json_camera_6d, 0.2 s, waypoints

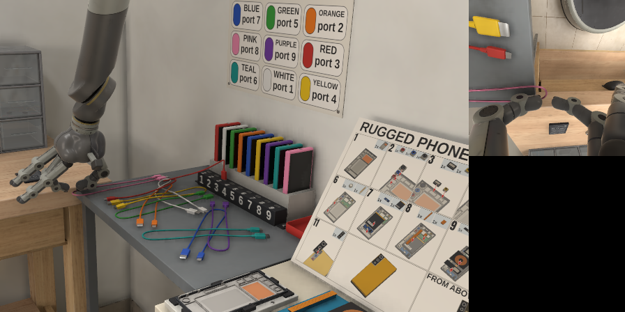R -391 80 1277, -30 82 49, -80 5 -59, 15, tips 0 -20 158, 30 123 158, 0 18 160, -30 124 157. Base. Camera 473, 4 -96 -29
{"arm": {"position": [-0.391, 0.080, 1.277], "rotation": [0.512, 0.570, -0.642, -0.803, 0.054, -0.593], "gripper": 0.015, "thumb": [0.000, -0.020, 0.158], "index": [0.030, 0.123, 0.158], "middle": [0.000, 0.018, 0.160], "ring": [-0.030, 0.124, 0.157]}, "base": [0.000, 0.000, 0.000]}

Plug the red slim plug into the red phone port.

{"arm": {"position": [-0.390, 0.056, 1.270], "rotation": [0.513, 0.565, -0.646, -0.804, 0.054, -0.592], "gripper": 0.016, "thumb": [0.000, -0.021, 0.157], "index": [0.030, 0.125, 0.157], "middle": [0.000, 0.018, 0.160], "ring": [-0.030, 0.124, 0.157]}, "base": [0.001, 0.000, 0.000]}
